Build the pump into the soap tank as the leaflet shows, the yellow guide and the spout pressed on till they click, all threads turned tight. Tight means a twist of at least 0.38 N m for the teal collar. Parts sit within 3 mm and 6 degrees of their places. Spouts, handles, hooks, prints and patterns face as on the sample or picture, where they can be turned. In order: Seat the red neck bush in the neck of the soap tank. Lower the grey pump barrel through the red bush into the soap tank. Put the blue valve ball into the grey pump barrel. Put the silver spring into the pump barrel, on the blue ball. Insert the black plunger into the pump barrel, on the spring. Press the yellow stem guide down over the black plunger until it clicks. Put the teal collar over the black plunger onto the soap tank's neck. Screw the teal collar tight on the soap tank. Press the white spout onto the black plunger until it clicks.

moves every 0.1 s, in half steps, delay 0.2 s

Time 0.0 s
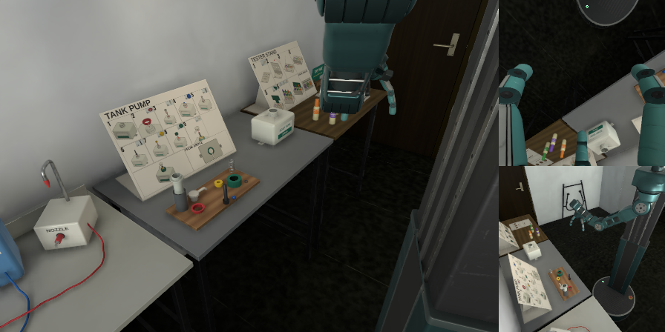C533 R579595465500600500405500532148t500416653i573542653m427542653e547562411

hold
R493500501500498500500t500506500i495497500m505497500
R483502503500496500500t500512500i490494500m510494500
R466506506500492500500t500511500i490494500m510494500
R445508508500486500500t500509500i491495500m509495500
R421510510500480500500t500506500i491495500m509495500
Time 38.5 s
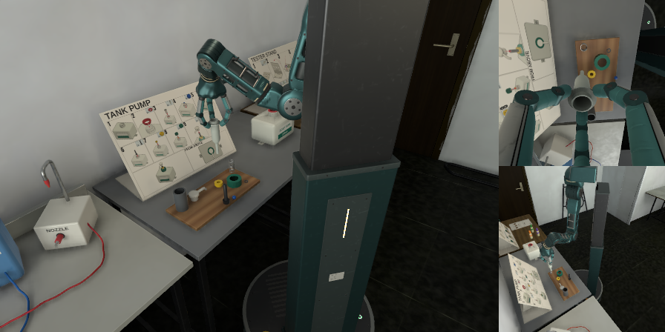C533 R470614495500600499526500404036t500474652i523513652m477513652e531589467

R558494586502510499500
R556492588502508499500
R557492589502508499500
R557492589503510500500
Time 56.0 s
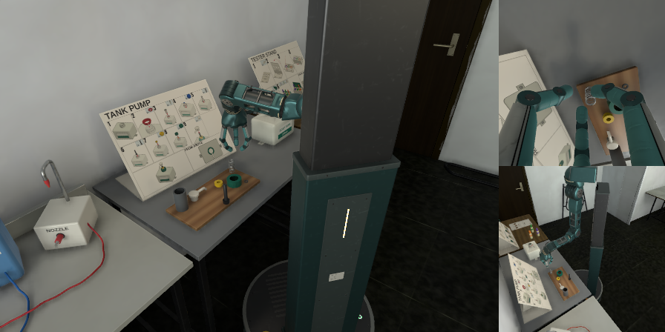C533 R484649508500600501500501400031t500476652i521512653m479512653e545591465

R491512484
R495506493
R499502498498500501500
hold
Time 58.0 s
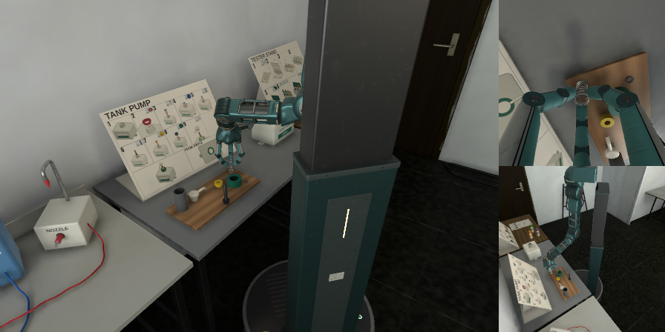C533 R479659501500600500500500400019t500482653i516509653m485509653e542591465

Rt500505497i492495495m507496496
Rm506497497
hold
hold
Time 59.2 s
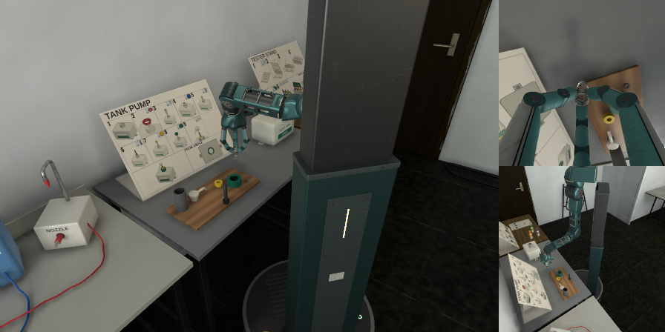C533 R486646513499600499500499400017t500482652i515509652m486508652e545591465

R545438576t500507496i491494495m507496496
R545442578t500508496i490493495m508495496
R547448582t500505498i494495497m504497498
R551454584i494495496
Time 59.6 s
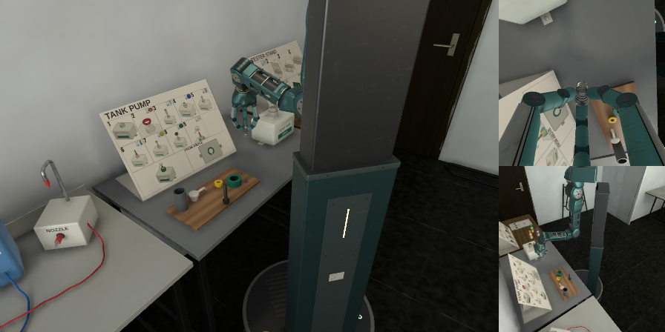C533 R496633529499600499500499400017t500482651i515509652m487508652e543591468

R553464587i493495496
R553474590i493495497
R554484592i494495497
R556492590i493494497m505497498
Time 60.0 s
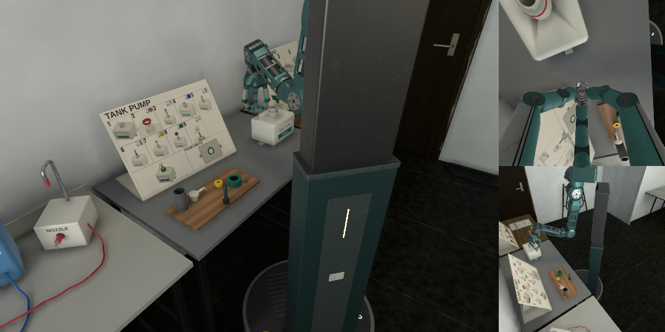C533 R508624548499600499500499400017t500482652i515509652m486508652e539589477

R553500587t500506497i493494496
R548502579t500507497i492494495m506496497
R539502566t500508497i491493495m507495497
R530504550i490493495m508495496
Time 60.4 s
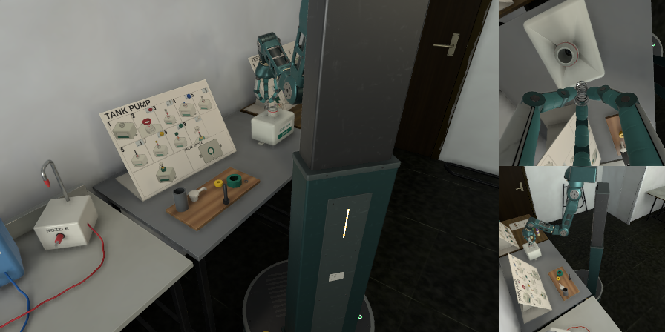C533 R518624565500600499500499400017t500482652i515509652m486508652e538587487

R520506532t500506497i492494496m506496497
R512506521t500505498i494494497m504497498
R505504511i494494497m504497498
Ri494494497m504497498
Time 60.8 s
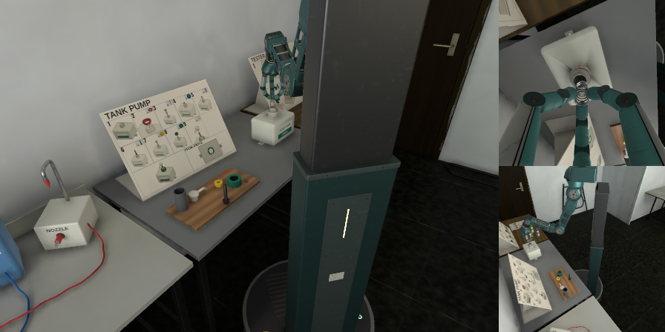C533 R524625576500600499500499400017t500482652i515509652m486508652e539584496

Ri494494496m504497498
Ri494494496m504497498
Ri494494496m504497498
R498506497502500499500t500506497i494494496m504497498
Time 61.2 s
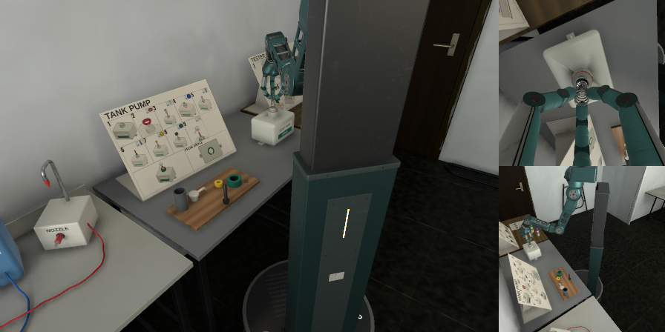C533 R524625576500600500500500400017t500482652i515509652m486508652e539584496

R498514497502500496500i494494496m504497498
R498518497i494494496m504497498
R499520498i494494497m504497498
R502528499i494494497m504497498
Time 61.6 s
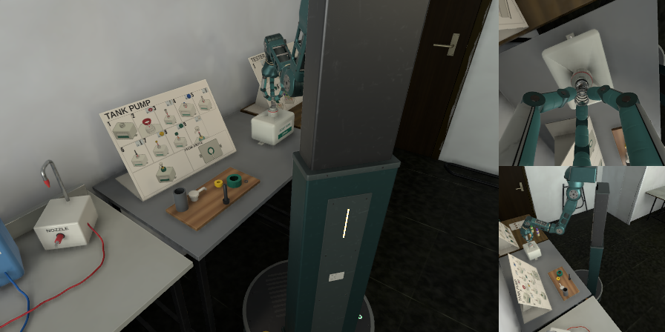C533 R524628576502600501500501400017t500482652i515509652m486508652e539585495

R500532500i494494497m504497498
R500526500i493494497m504497498
R500518500t500504498i495495497m503498498
Rt500501499i498498499m501499499
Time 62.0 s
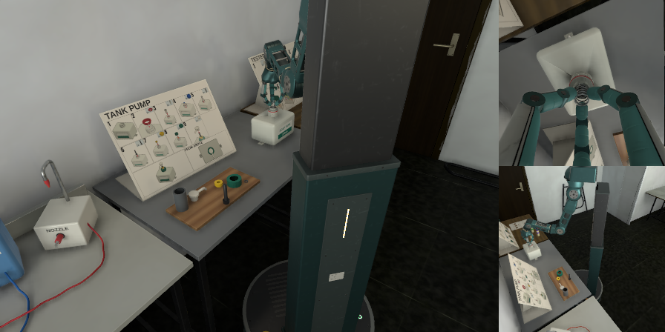C533 R524634576502600501500501400017t500482652i515509652m486508652e539585494

Rt500499500i501500500m499500500
R500500500t500499500i501501500m499501500
Rt500498500i502501500m498501500
Rt500498500i502501500m498501500
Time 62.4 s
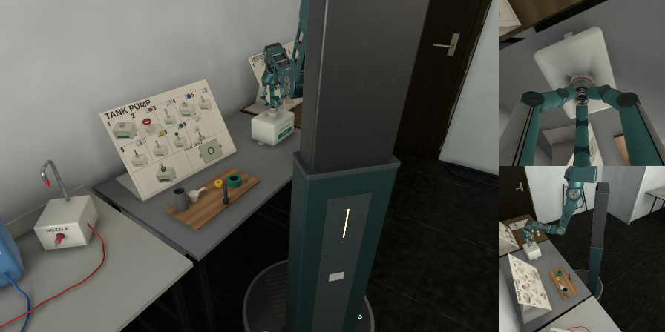C533 R524635576502600501500501400020t500481652i516509652m485509652e539585494

Rt500496500i503502500m496502500
Ri503502500m495503500
Ri503502500
hold
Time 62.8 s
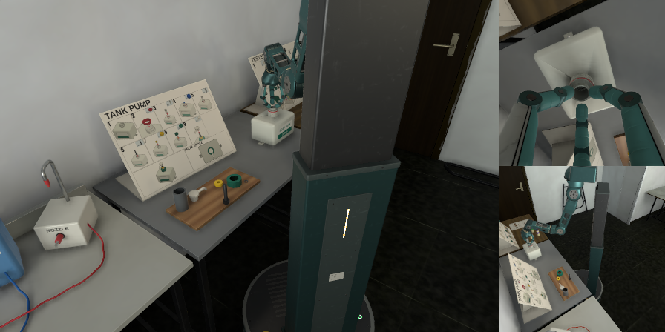C533 R524635576502600501500501400026t500478652i519511652m483510652e539585494

hold
hold
R498496494t500499500
R494492485t500499501
R485492461500498500500
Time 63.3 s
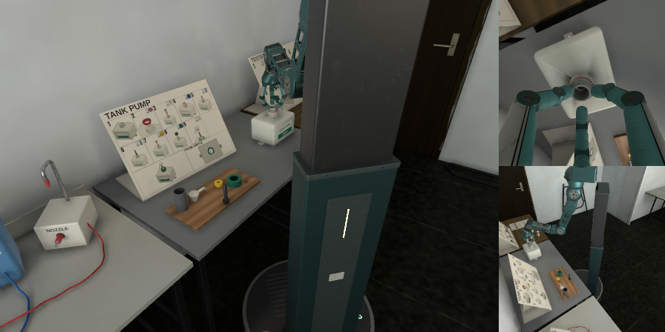C533 R524635575502600501500501400031t500476652i521512652m479512652e539585493

R478494440t500501500i498499500m502499500
R468496420498498501500t500505500i496498500m503498500
R462496407498496501500
R461496403t500502499i497498499m502499499
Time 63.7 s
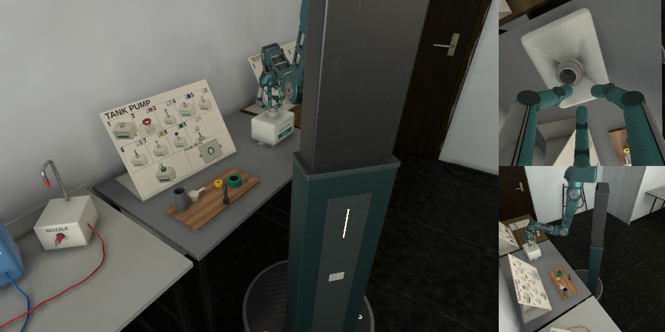C533 R519633563501600501501501400029t500477652i520511652m481511652e540588484

R460498401500498500500t500505498i493496497m507496497
R460500401498496501500t500501500i499500500m501500500
R461500403498496501500t500503499i496498498m503498499
R463502401t500505498i494497497m505497498
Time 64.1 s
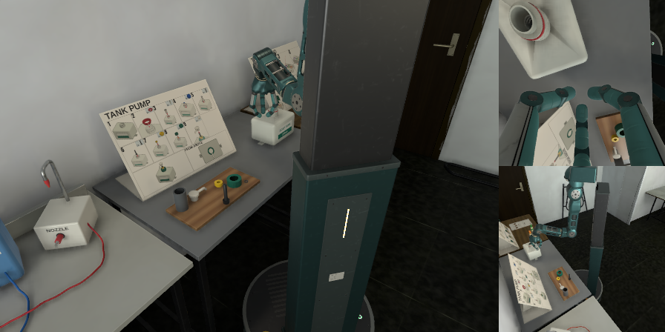C533 R510632541501600501504501400017t500482651i514508651m485508650e544591468

R462504400498496501500t500499501i502501501m498501501
R460506401t500499501i500500501m500500501
R461508403498496501500t500496502i505503503m496502503
R461510403
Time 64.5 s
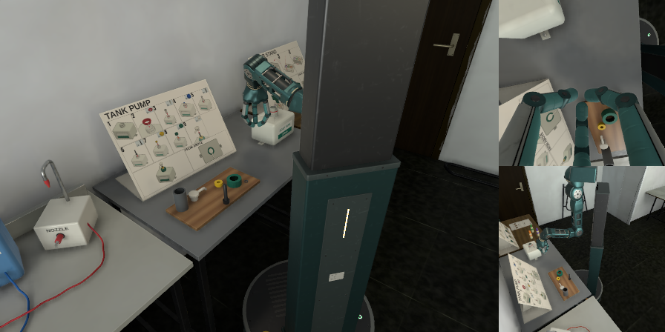C533 R502633520501600501507501400016t500483652i514508651m485508651e552590460

R461514403497498500500m498501501
R459516402497496500500
R459518402
R459520402497496502500
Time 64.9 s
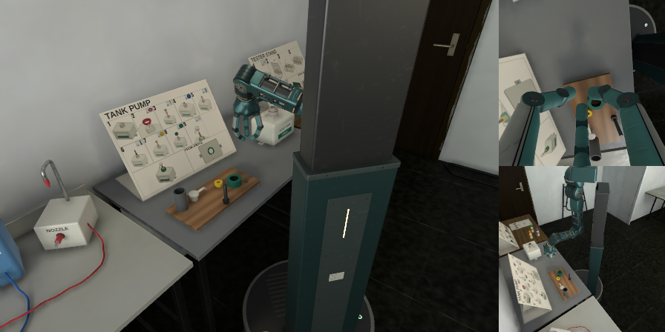C533 R494636498501600501509501400021t500481652i516509652m483510653e557590461

R461522403
R460522401497498500500
R460520404497496500500
R464520413
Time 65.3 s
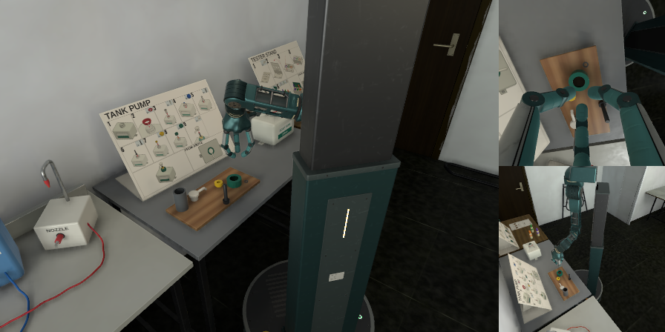C533 R485640477500600501511501401021t500481652i516509652m483510653e552591465

R467518425497498500500
R474516438
R480514450498498501500
R486512466
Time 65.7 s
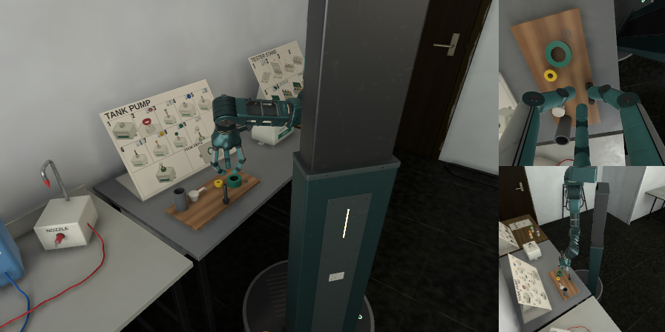C533 R478644460500600501513501401021t500481652i516509652m483510653e543591463

R491510477
hold
R499502498
hold
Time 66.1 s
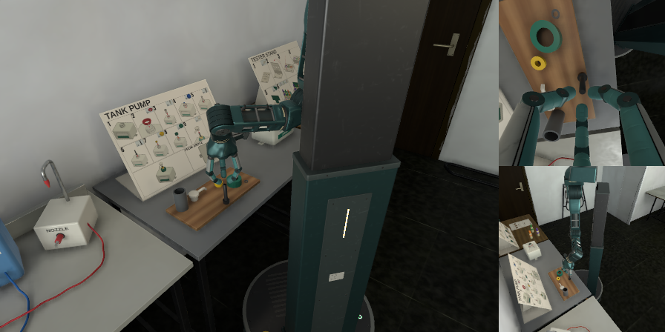C533 R476646455499600500514500401021t500481652i516509652m483510653e540590462

hold
R500510500
R500522500
R500530500
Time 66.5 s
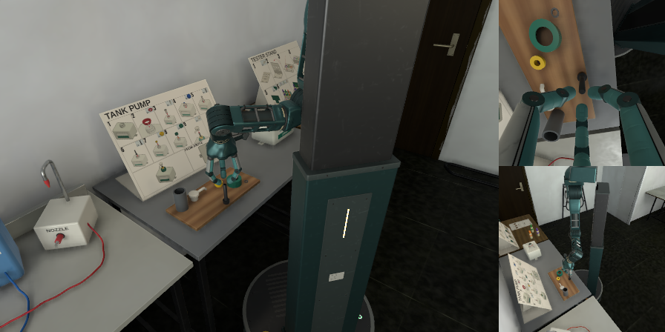C533 R476647455499600500514500401021t500481652i516509652m483510653e540590462

R500532500
R500528500
R500522500
R500512500
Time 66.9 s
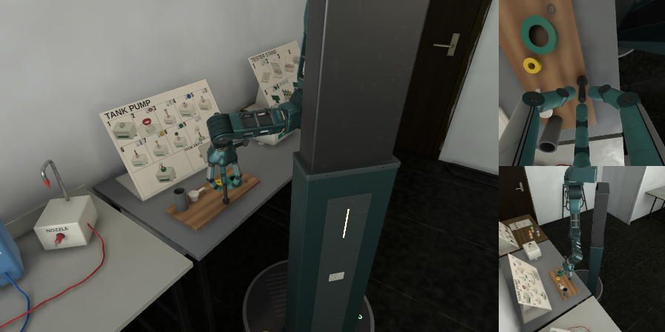C533 R476653455500600500514500401021t500481652i516509652m483510653e540590462

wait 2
Rt500502500i498499500m503498500
Rt500505500i496498500m505497500
hold
Rt500505500i496498500m505497500
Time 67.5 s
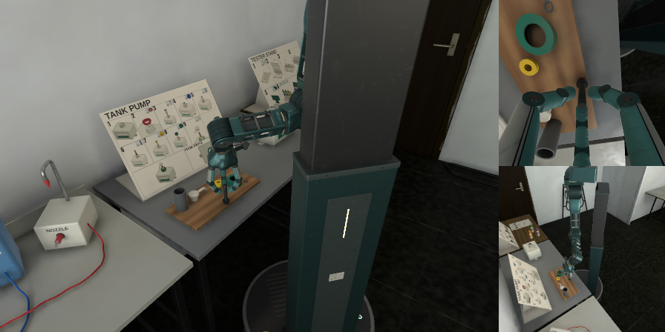C533 R476655455499600500514500401020t500482652i516509652m484509653e540590462

Rt500505500i496498500m505497500
Rt500505500i496498500m505497500
Rt500501499i498499499m502499498
Rt500511493i484491490m516491489
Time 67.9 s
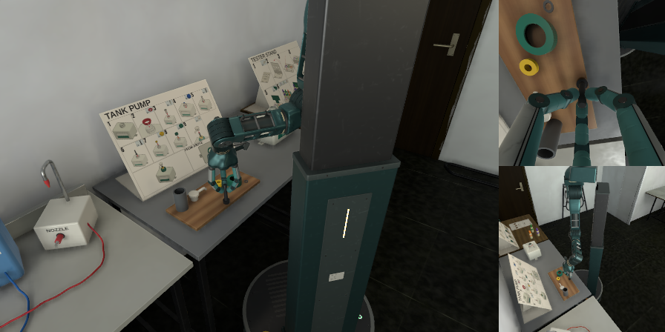C533 R476655455499600500514500401009t500487653i512507653m489506653e540590462

Rt500522485i472484477m529483476
Rt500529480i465480468m536480467
hold
Rm534480468
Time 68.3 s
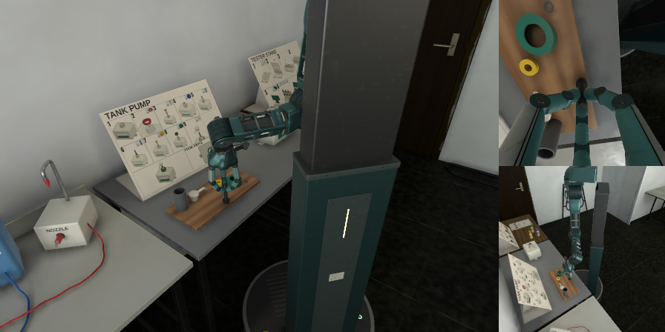C533 R476655455499600500514500401005t500489651i510506652m491505652e540590462

hold
hold
R501492502
R503484508
R510476525
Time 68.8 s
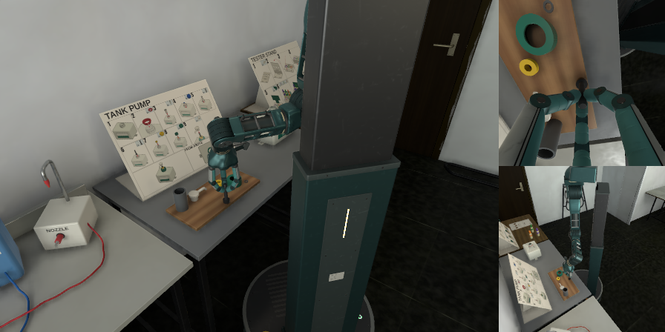C533 R476654455499600500514500401005t500490651i510506651m491505652e540590462

R518470543
R525462563500502500500
R529454577
R534452584500502500500
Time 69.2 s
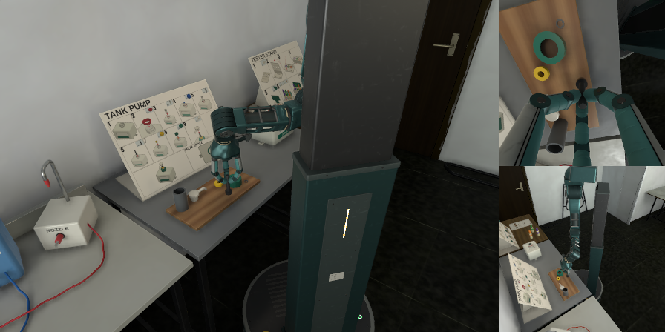C533 R480648464499600500513500401005t500490651i510506651m491505652e546591464

R535452585500504500500
R535452585
R533452586502502499500
R533456586502502499500
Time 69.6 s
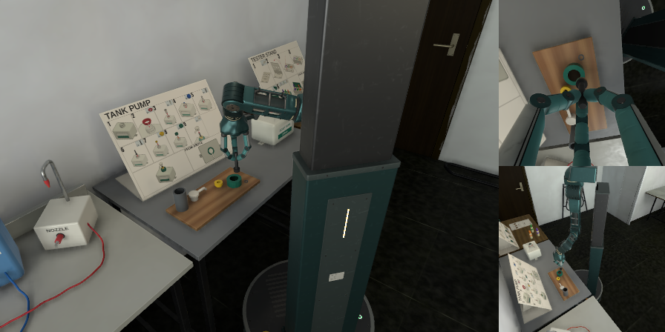C533 R487637482499600499511499401005t500490651i510506651m491505652e555590464

R533458589503504500500
R536462590
R537464591502502499500
R535468592502502499500
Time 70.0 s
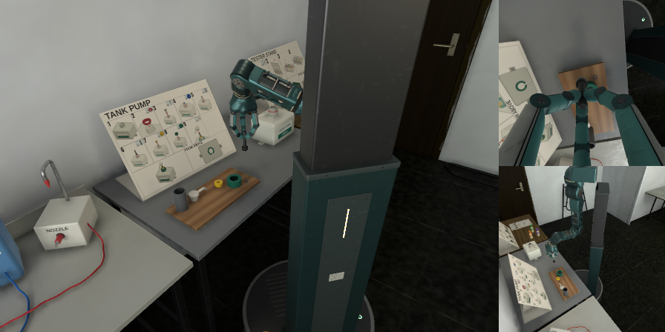C533 R495628502499600499509499400005t500490651i510506651m491505652e555590461

R534472594502504499500
R536478594
R538482596502502499500
R539486597502504499500
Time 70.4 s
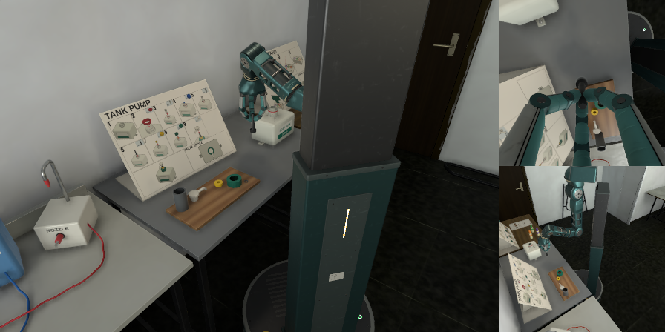C533 R503622522500600499507499400005t500490651i510506651m491505652e548591463

R539488597
R539494597503504500500
R539498597
R538500596500502500500
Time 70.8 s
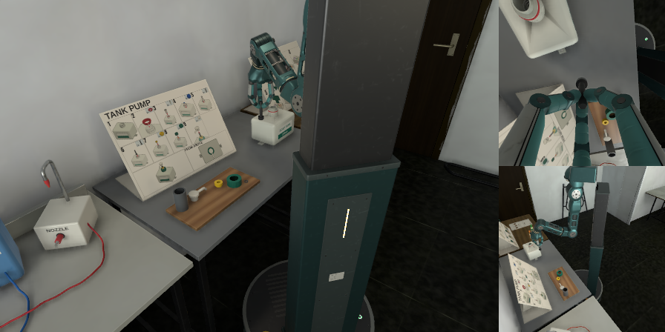C533 R511619543500600500504500400005t500490651i510506651m491505652e541590474

R536502594500504500500
R533502586
R529502573502502499500
R524502559502502499500
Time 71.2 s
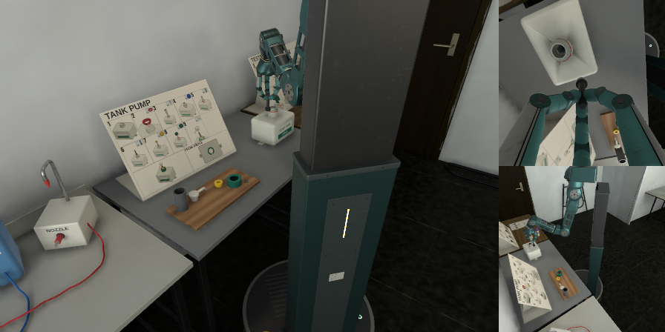C533 R519620562499600499502499400005t500490651i510506651m491505652e539588485

R519502548
R514504534t500527482i466480468m534481469
R509506520
R504504509
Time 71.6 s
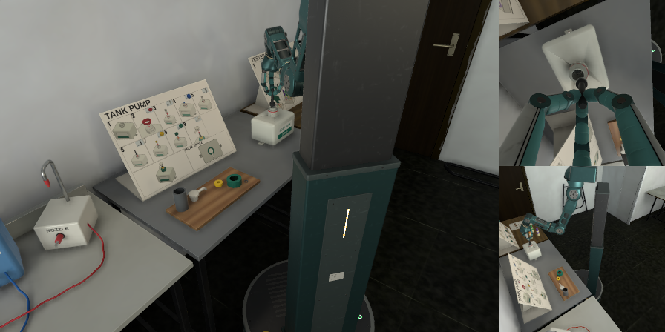C533 R523620574500600499501499400005t500490651i510506651m491505652e539584495

hold
hold
hold
R498506501498502501500
R498514501
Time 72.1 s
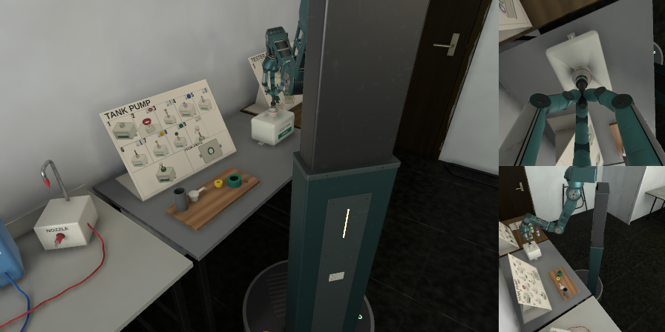C533 R524621576500600500501500400005t500490651i510506651m491505652e539584497

R498518501497500500500
R500520500
R500520500
R500524497
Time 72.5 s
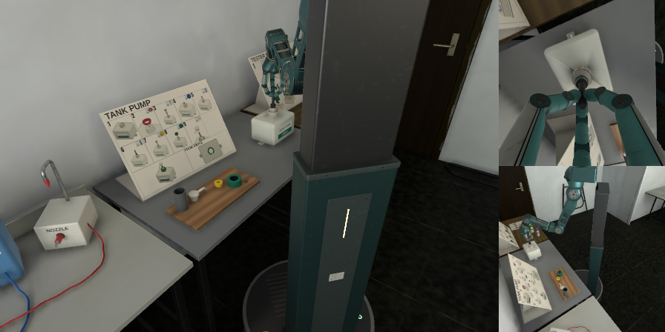C533 R524624576500600498501498400005t500490651i510506651m491505652e539584498

R502526499
R500526500
R500524500
R500522500
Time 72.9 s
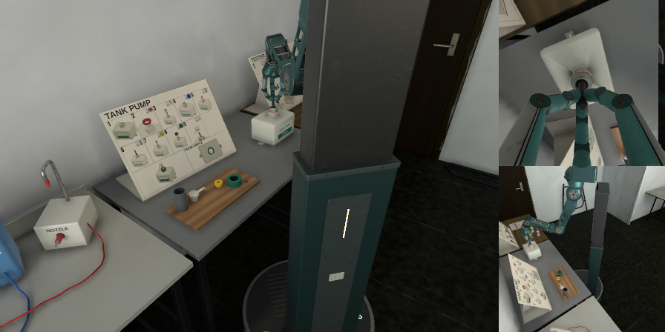C533 R524629576500600498501498400004t500490651i510506651m491505652e539584497

R500526497
R500530497
Rt500527481i466481470
R502530499
